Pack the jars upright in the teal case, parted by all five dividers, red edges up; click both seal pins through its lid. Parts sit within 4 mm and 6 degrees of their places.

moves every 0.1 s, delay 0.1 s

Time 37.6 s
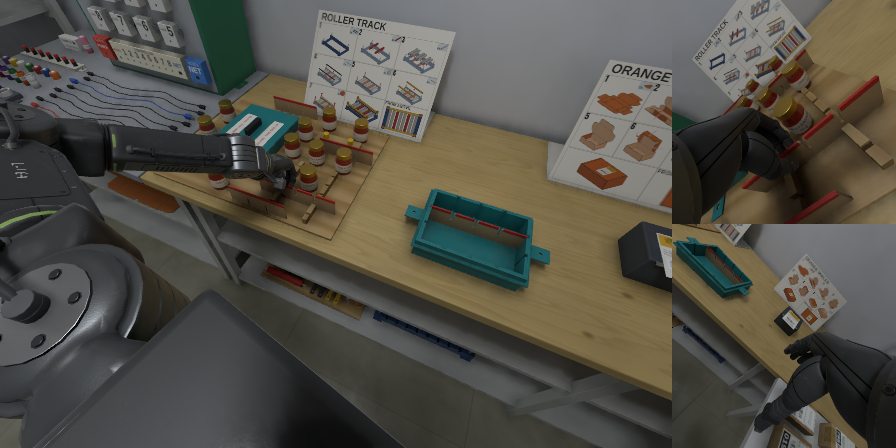C551 R632585228500600500538500592081t513490603i518589604m503590605r489590602l476588586e588523144 L473632383503600506457507410010t513472604i520449605m505451605r491466555l482468550e408554320 E536552

Lt500496500i500503500m500504500
L500498499t500496500i500504500m500504500
L500488499t500496500m500504500
L500476499t500501500i500504500m500499500
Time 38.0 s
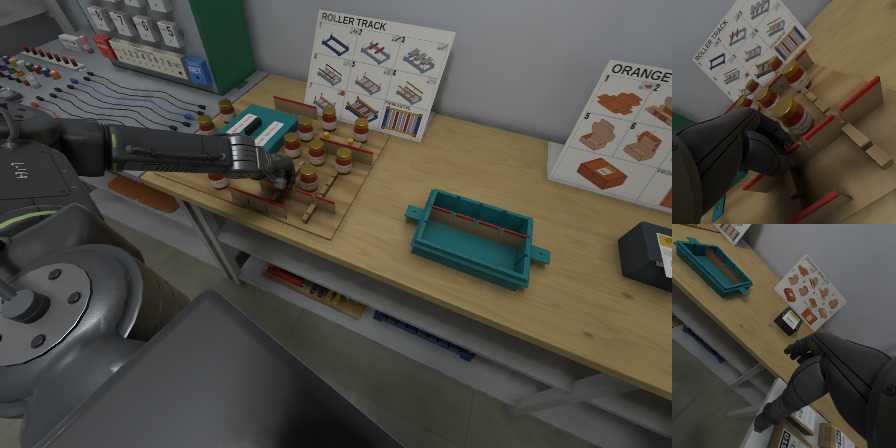C551 R632585228500600500538500592081t513490603i518589604m503590605r489590602l476588586e588523144 L473632383503600506457507410003t513469605i520452605m505455605r491466555l482468550e408554320 E536552

L499462499i500504501m500499500
L499453499
L499453499t501489496i498504498m500506497l500499500
L500459499t504467484i496514492m499516491r500500498l500499499
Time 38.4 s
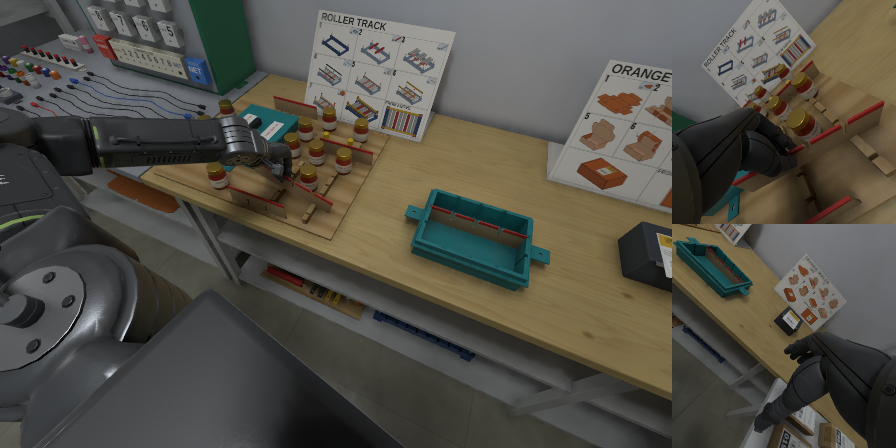C551 R632585228500600500538500592081t513490603i518589604m503590605r489590602l476588586e588523144 L473621383503600506457507410002t513470605i521456606m505455606r491466555l482468550e405553317 E536552

L500473499t508454466i494522485m497524483l501500498
Lt510453460i494526482m497525481r500500497l501500498
Li494527481m498526480l501499498
L499498499t509456461r500500498l501500498
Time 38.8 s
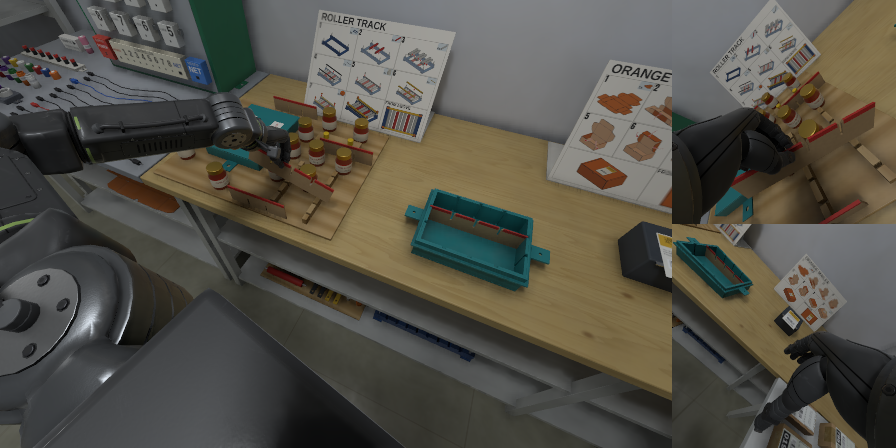C551 R632585228500600500538500592081t513490603i518589604m503590605r489590602l476588586e588523144 L473613383503600506457507410000t514464603i519456605m505456605r492466553l482467548e403553315 E536552

Lr500500498l500500498
Li493527482r500500498l500500498
L501499498
L510499495500500498500r500500498l500500498
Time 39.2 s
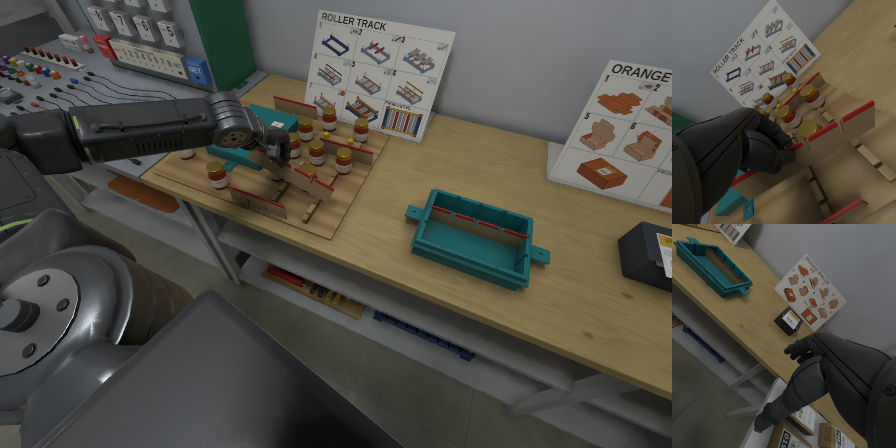C551 R632585228500600500538500592081t513490603i518589604m503590605r489590602l476588586e588523144 L473613383503600506457507410000t514464603i520455605m505457605r492466551l482467546e403553315 E536552

L522499491500500497500
L537499486499501495500
L550499481499501494500t507457462r500499498l500499499
L560500477499502493500
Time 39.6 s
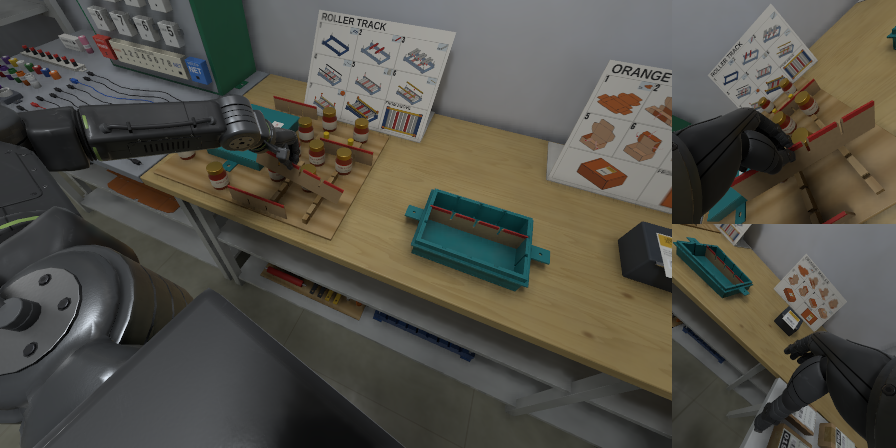C551 R632585228500600500538500592081t513490603i518589604m503590605r489590602l476588586e588523144 L480613380506600506457508410000t514464603i520455605m505457605r492466549l482467544e405553317 E536552

L566500475499502492500
L569500474499502492500
L570499473499502491500e541495534
L571499473498502491500e545495533
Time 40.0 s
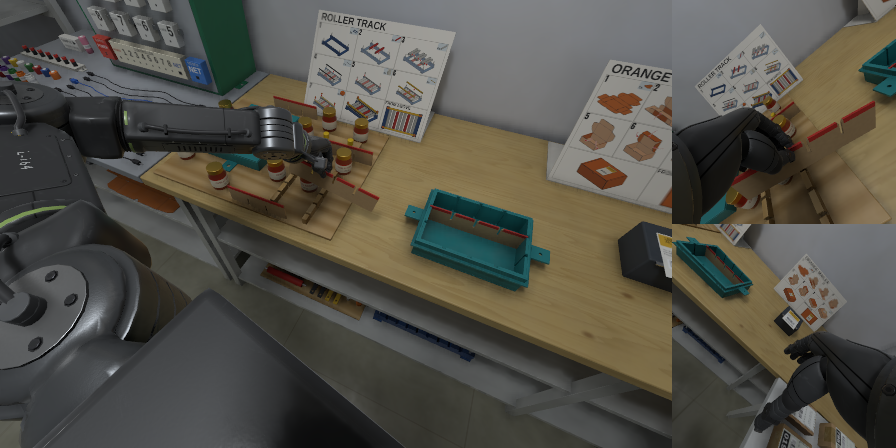C551 R632585228500600500538500592081t513490603i518589604m503590605r489590602l476588586e588523144 L500613373513599504456510411000t514464603i520455605m505456605r492466548l482466543e413551325 E536552

L570499473498502491500e548495531
L570499473498502492500
L570499473498502492500
L570499473499501491500
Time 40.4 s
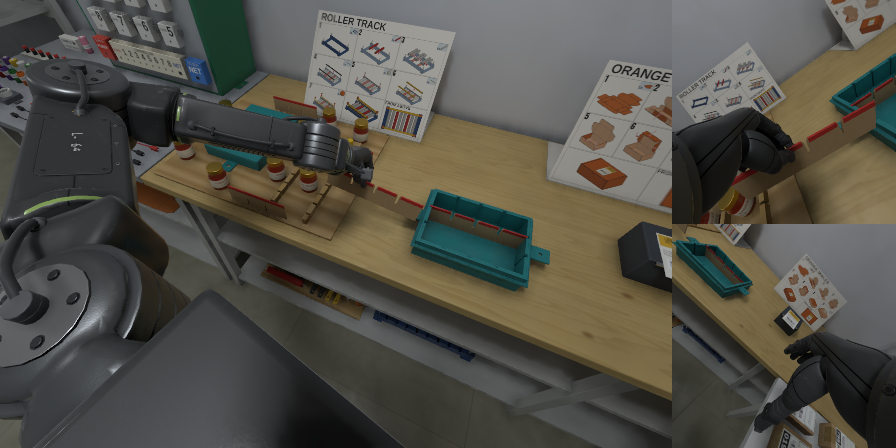C551 R632585228500600500538500592081t513490603i518589604m503590605r489590602l476588586e588523143 L522613364522598502455512411000t514464603i520455605m505456605r492466548l482466543e427550334 E536552

L570500473498501491500
L570500473499501491500e560507517
L570500474498502491500
L570499473499502491500
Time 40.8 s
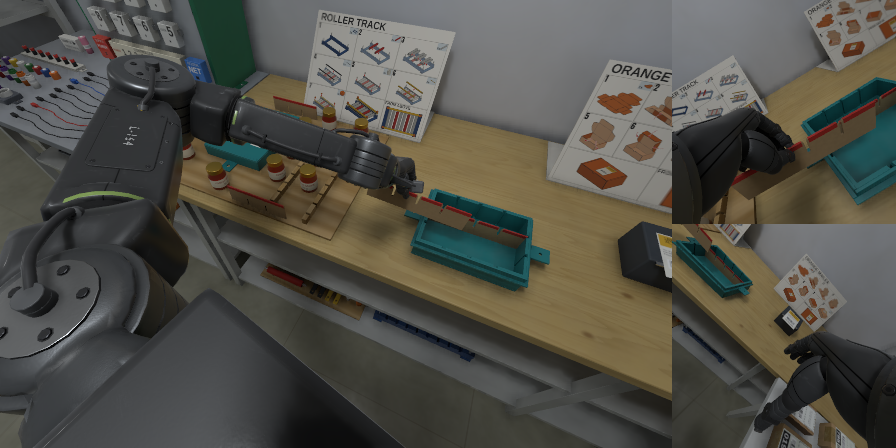C551 R632585228500600500538500592081t513490603i518589604m503590605r489590602l476588586e588523143 L543613356530595500455514412000t514464603i520455605m505456605r492466548l482466543e445552341 E536552

L569500474498502491500t507457463m497526479r500499499l500499499
L563502476499502492500e558514501
L554505479499501493500e551514498
L538510485499501495500e537513497
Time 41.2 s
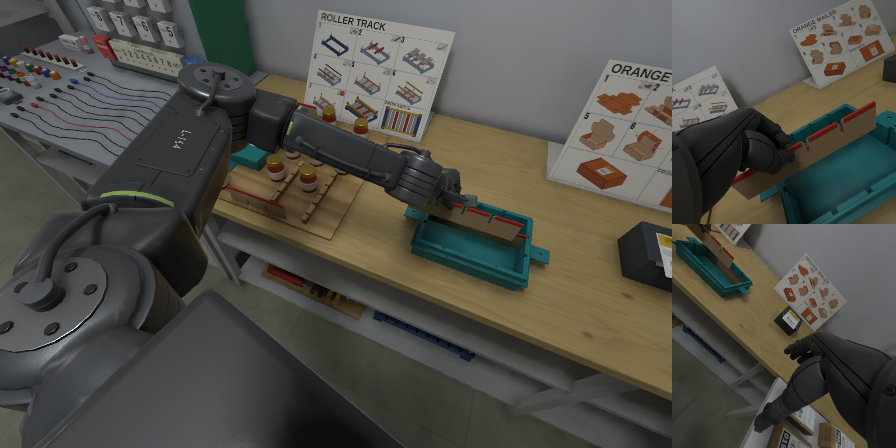C551 R632585227500600500538500592081t513490603i518589604m503590605r489590602l476588586e587523143 L564613348538593498455516412000t514464603i520455605m505456605r492465547l482465543e463556343 E536552

L523514490e523513497
L510512496e511510498
L503508498e504506499
Lt506457463i493526483r500499500e503503499
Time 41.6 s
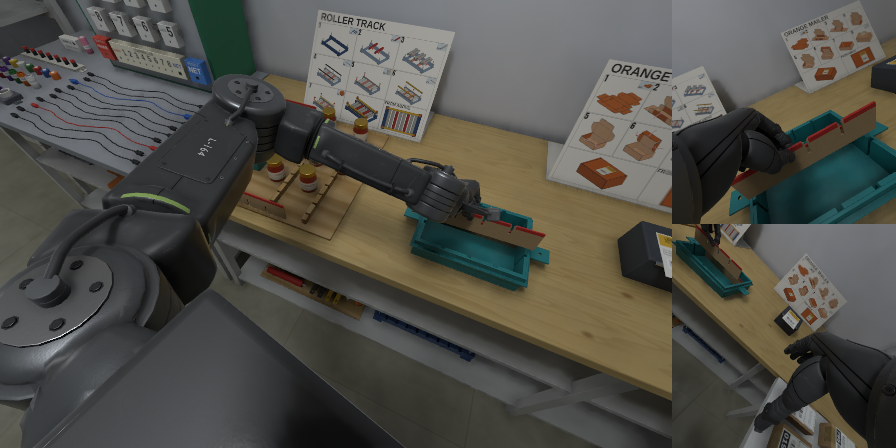C551 R632585227500600500538500592081t513490603i518589604m503590605r489590602l476588586e587523143 L572617345540591496455517412000t514464603i520455605m505456605r492465547l481465542e472559342 E536552

hold
hold
hold
hold
hold
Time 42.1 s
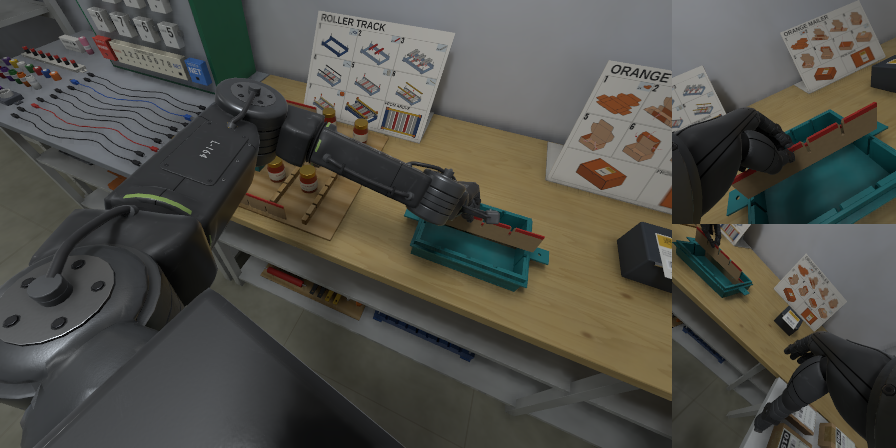C551 R632586227500600500538500592081t513490603i518589604m503590605r489590602l476588586e587523143 L573618345541591497455517412000t513464603i520455605m505456605r492464547l481465542e473560342 E536552

L498499500
L497499500
Lm497527478
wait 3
L498504500503498499500
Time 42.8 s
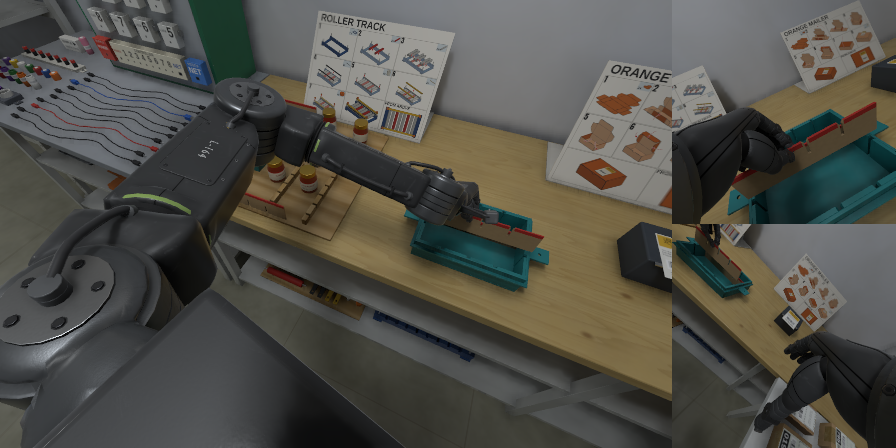C551 R632586227500600500538500592081t513490603i518589604m503590605r489590602l476588586e587523143 L572618345541591496455517412000t513464603i520455605m505456605r492464547l481465542e472560342 E536552

L498508499505497497500
L498511498
L498510499
L498509500
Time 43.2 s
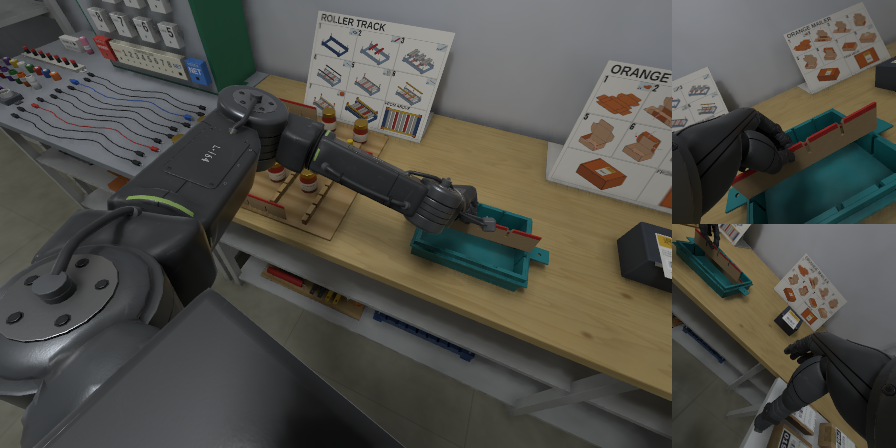C551 R632586227500600500538500592081t513490603i518589604m503590605r489590602l476588586e587523143 L572620345543590501457521412000t513464603i520455605m505456605r492464547l481465542e473563342 E536552

L497507501
L497507500
L497507500
L499509500501500501500
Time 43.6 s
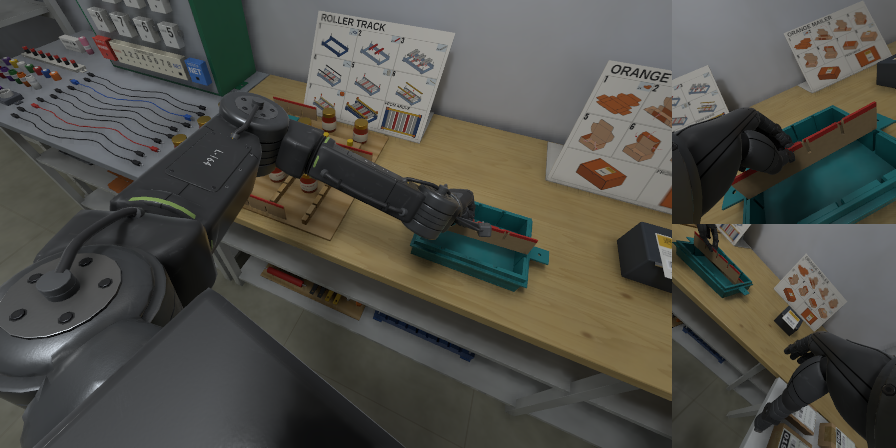C551 R632586227500600500538500592081t513490603i518589604m503590605r489590602l476588586e587523143 L572623345543590501457522412000t513464603i520455605m505456605r492464547l481465542e473565341 E536552

L500511499501500502500
L500516499502500503500e510505498
L500520499502500504500t506457464i493525484m497527477
L500522500
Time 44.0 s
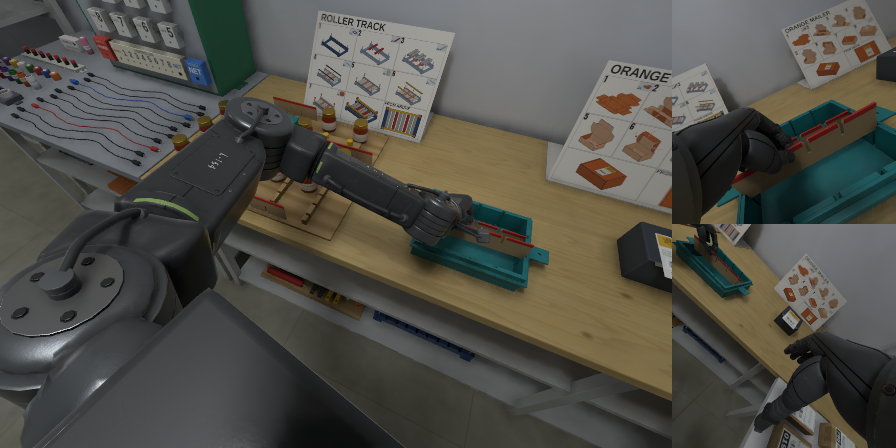C551 R632585228500600500538500592081t513490603i518589604m503590605r489590602l476588586e587523144 L572627345541591503457522412000t513464603i520455605m505456605r492464547l481465542e474566341 E536552

L499521499
L499517500
L498513500
L499508500
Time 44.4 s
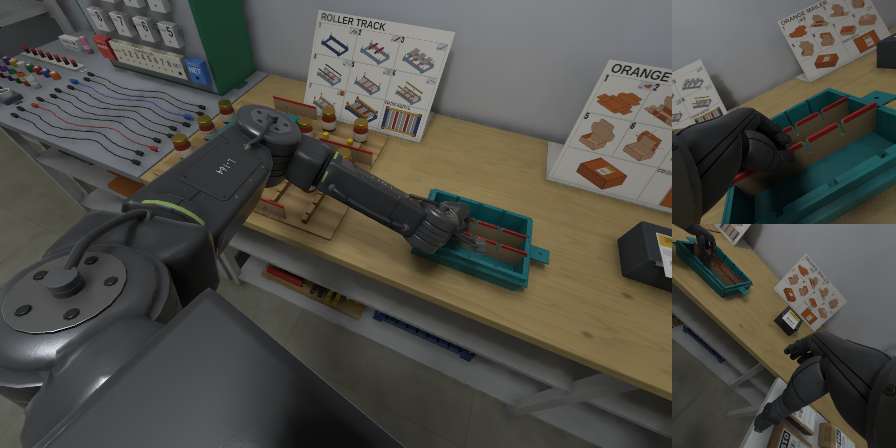C551 R632585227500600500538500592081t513490603i518589604m503590605r489590602l476588586e587523143 L572633345539592504456522413000t513464603i520455605m505456605r492464547l481465542e476569340 E536552

hold
hold
hold
L498500499500499500500t503465476i495520489m498522484
Lt499486494i498507497m499508495
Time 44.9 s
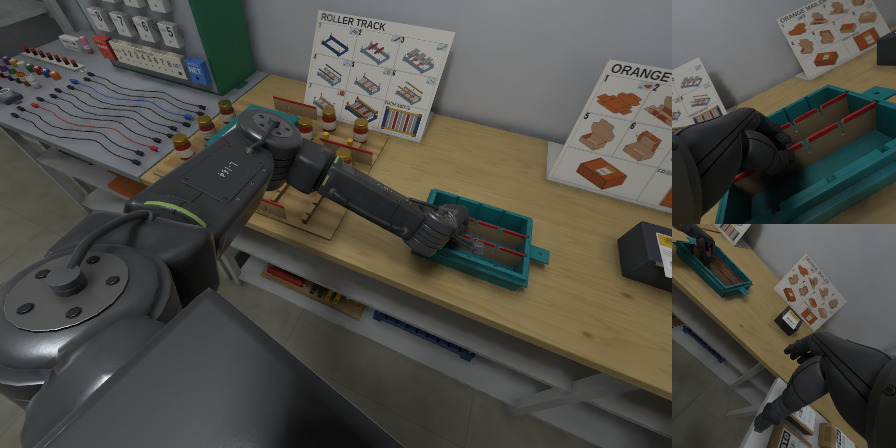C551 R632585228500600500538500592081t513490603i518589604m503590605r489590602l476588586e587523143 L572634345539592504456522413000t513464603i520455605m505456605r492464547l481465542e476570339 E536552

Lt500501500i500499500m500499500
L499499500500499500500t500501500
Lt500502500i500499500m501499500
Lt500502500i500498500m500499500
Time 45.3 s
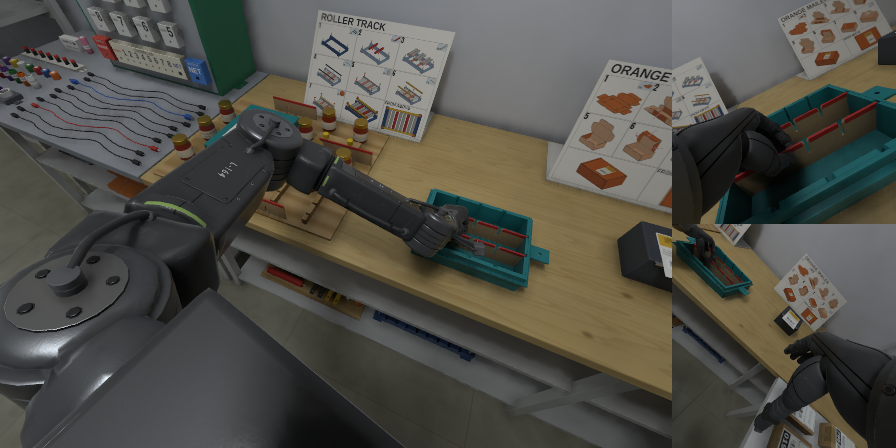C551 R632585228500600500538500592081t513490603i518589604m503590605r489590602l476588586e587523144 L572634345539592504457522412000t513467604i520453606m505454605r492464547l481465542e477570339 E536552

L499499500t500505500i500494500m500494500r500501501l500500501
L499498500t500512500i500489499m500488499l501502502
L498488500t500516501i500485500m500484500r500502505l500501503
L498475500i500489500m500488500r500501504l501502505e498485504
